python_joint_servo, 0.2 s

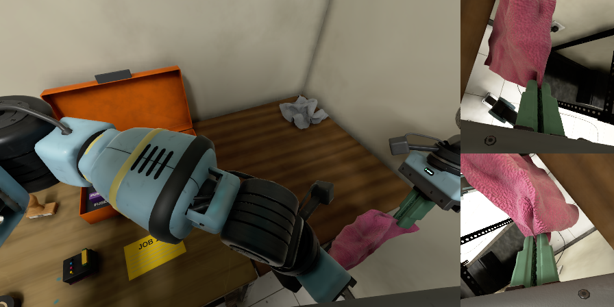R joints 97 83 -72 123 109 -94 -36, 324 -354 927, -30 24 -92, 92 -19 -34, 2. L joints 114 2 -97 120 74 -48 60, 247 -173 929, -16 -60 -79, -85 -32 42, 3. Torso joints 405. Base. Head -6 49. Camera 192 -8 1307, 66 -7 -75, -10 -100 0
right.servo_j([1.691, 1.450, -1.254, 2.154, 1.906, -1.641, -0.628])
right.gripper.move(0.002)
left.servo_j([1.998, 0.041, -1.685, 2.090, 1.296, -0.843, 1.044])
left.gripper.move(0.003)
torso.move(0.405)
base.move(0.000, 0.000, 0.000)
head.move(-0.099, 0.850)

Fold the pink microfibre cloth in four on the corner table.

right.servo_j([1.646, 1.439, -1.278, 2.153, 1.842, -1.586, -0.647])
right.gripper.move(0.003)
left.servo_j([1.963, 0.035, -1.731, 2.073, 1.243, -0.837, 1.041])
